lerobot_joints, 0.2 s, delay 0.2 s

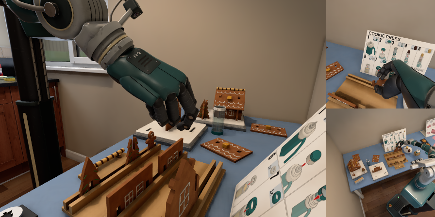R joints 47 72 -61 73 94 -30 24, 601 -462 208, 19 43 -88, 91 -41 0, 21, tips 15 29 124, 24 65 125, 7 65 125, -10 40 66, -22 39 59. Torso joints 844. Base. Camera 622 -772 308, -12 96 -25, 99 13 2
{"j1.pos": 46.6, "j2.pos": 71.9, "j3.pos": -61.2, "j4.pos": 72.9, "j5.pos": 94.0, "j6.pos": -29.8, "j7.pos": 24.4, "grip.pos": 22, "thumb_x.pos": 15.1, "thumb_y.pos": 28.9, "thumb_z.pos": 124.3, "index_x.pos": 23.6, "index_y.pos": 65.2, "index_z.pos": 125.0, "middle_x.pos": 6.6, "middle_y.pos": 64.9, "middle_z.pos": 125.2, "ring_x.pos": -9.6, "ring_y.pos": 40.2, "ring_z.pos": 65.7, "little_x.pos": -21.6, "little_y.pos": 39.2, "little_z.pos": 59.5, "t1.pos": 844.3, "forward.pos": 0.0, "left.pos": 0.0, "turn_left.pos": 0.0}

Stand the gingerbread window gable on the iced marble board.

{"j1.pos": 48.9, "j2.pos": 63.2, "j3.pos": -59.1, "j4.pos": 50.7, "j5.pos": 105.5, "j6.pos": -35.2, "j7.pos": 0.9, "grip.pos": 22, "thumb_x.pos": 15.1, "thumb_y.pos": 29.0, "thumb_z.pos": 124.3, "index_x.pos": 23.6, "index_y.pos": 65.3, "index_z.pos": 125.0, "middle_x.pos": 6.6, "middle_y.pos": 64.6, "middle_z.pos": 125.2, "ring_x.pos": -9.7, "ring_y.pos": 40.2, "ring_z.pos": 65.6, "little_x.pos": -21.3, "little_y.pos": 39.3, "little_z.pos": 59.1, "t1.pos": 844.3, "forward.pos": 0.0, "left.pos": -0.1, "turn_left.pos": 0.0}
